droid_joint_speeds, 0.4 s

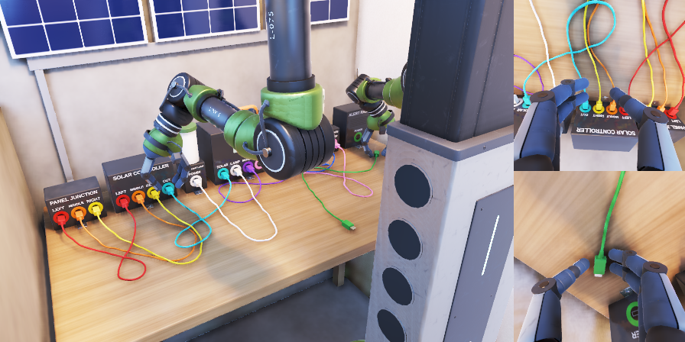R joints 15 8 70 -39 -90 -65, 459 -398 18, 5 -4 -100, 56 83 0, 28, tips 0 -23 146, 12 22 146, -12 22 147. L joints 9 -11 110 -38 -84 -96, 422 339 131, 17 0 -99, 0 100 0, 30, tips 0 24 146, 12 -23 147, -12 -23 147. Torso joints 750. Base. Camera -450 539 584, 80 -41 -45, -48 -88 -4

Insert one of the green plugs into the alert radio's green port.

[0.00, 0.01, -0.02, 0.00, 0.00, 0.00, 0.90, 0.000, 0.024, 0.001, 0.000, -0.024, 0.001, 0.000, -0.024, 0.002, 0.00, 0.00, 0.00, 0.00, 0.00, 0.00, 0.76, 0.000, 0.000, 0.000, 0.000, 0.000, 0.000, 0.000, 0.000, 0.000, 0.000, 0.000, 0.000, 0.000]
